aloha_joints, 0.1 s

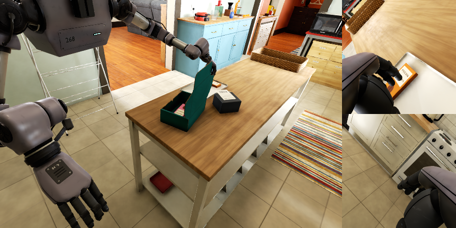R joints 1 31 125 24 -85 17, 462 -366 157, 0 0 -100, 100 0 0, 96, tips 15 -12 123, 26 105 124, 5 106 125, -16 106 122, -40 102 103. L joints -16 64 99 29 -73 80, 387 646 102, -7 -5 -100, -43 -90 8, 75, tips 15 -2 125, 25 -92 125, 5 -92 126, -15 -92 122, -37 -90 109. Torso joints 439. Base. Camera 749 -470 592, -40 71 -58, 85 52 5
[-0.279, 1.124, 1.725, 0.510, -1.266, 1.400, 0.78, 0.015, -0.002, 0.125, 0.025, -0.092, 0.125, 0.005, -0.092, 0.126, -0.015, -0.092, 0.122, -0.037, -0.090, 0.109, 0.014, 0.537, 2.182, 0.427, -1.485, 0.299, 1.00, 0.015, -0.012, 0.123, 0.026, 0.105, 0.124, 0.005, 0.106, 0.125, -0.016, 0.106, 0.122, -0.040, 0.102, 0.103, 0.439, 0.000, 0.000, 0.000]

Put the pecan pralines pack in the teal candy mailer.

[-0.191, 1.067, 1.569, 0.443, -1.240, 1.400, 0.78, 0.015, -0.002, 0.125, 0.024, -0.092, 0.125, 0.005, -0.092, 0.126, -0.014, -0.092, 0.122, -0.038, -0.092, 0.108, 0.015, 0.536, 2.181, 0.427, -1.486, 0.298, 1.00, 0.015, -0.012, 0.123, 0.026, 0.105, 0.124, 0.005, 0.106, 0.125, -0.016, 0.106, 0.122, -0.040, 0.102, 0.103, 0.439, 0.000, 0.000, 0.000]
